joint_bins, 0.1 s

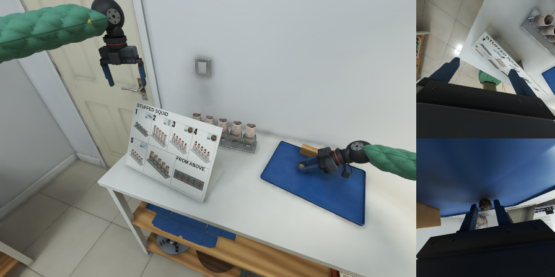R joints 65 76 -88 102 131 -42 -76, 706 -429 27, 24 72 -65, -95 32 0, 37. L joints 105 50 -93 97 -80 97 -133, 806 297 375, 0 0 -100, 0 -100 0, 110. Torso joints 732. Base. Camera 149 -2 642, 77 0 -63, 0 -100 0

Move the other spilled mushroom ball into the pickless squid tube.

128 128 128 128 128 128 128 86 128 128 128 128 128 128 128 255 128 128 128 128
